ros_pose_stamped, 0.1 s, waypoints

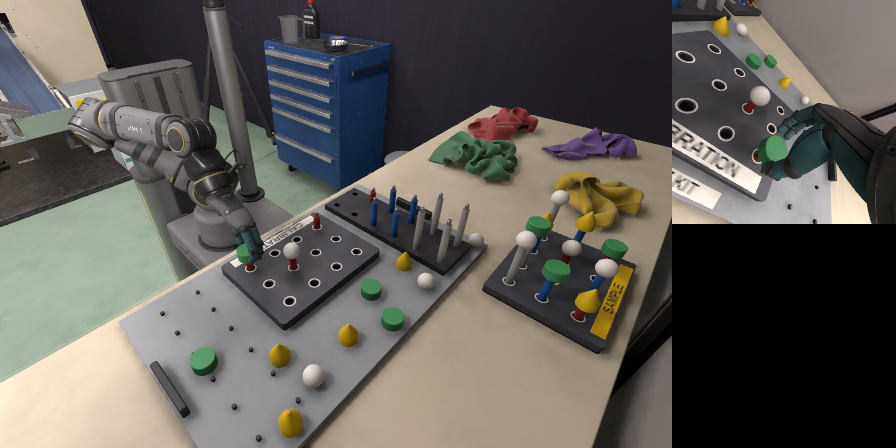R 333 -79 84, 0 0 -100, 100 -8 0, 46, tips 12 10 105, 20 69 106, 5 68 105. Base. Camera 799 -297 514, -57 55 -61, 70 71 -1
pose: {position: {x: 0.3331, y: -0.0790, z: 0.0842}, orientation: {x: 0.736, y: 0.677, z: 0.000, w: 0.000}}
gripper: {position: 0.0462}
thumb: {thumb_x: 0.0123, thumb_y: 0.0099, thumb_z: 0.1047}
index: {index_x: 0.0205, index_y: 0.0689, index_z: 0.1058}
middle: {middle_x: 0.0052, middle_y: 0.0684, middle_z: 0.1055}
base: {forward: 0.0000, left: 0.0000, turn_left: 0.000}

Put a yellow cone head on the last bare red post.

pose: {position: {x: 0.3493, y: -0.0600, z: 0.1152}, orientation: {x: 0.734, y: 0.679, z: -0.002, w: -0.001}}
gripper: {position: 0.0454}
thumb: {thumb_x: 0.0123, thumb_y: 0.0098, thumb_z: 0.1048}
index: {index_x: 0.0205, index_y: 0.0680, index_z: 0.1058}
middle: {middle_x: 0.0052, middle_y: 0.0685, middle_z: 0.1054}
base: {forward: 0.0008, left: 0.0003, turn_left: 0.000}
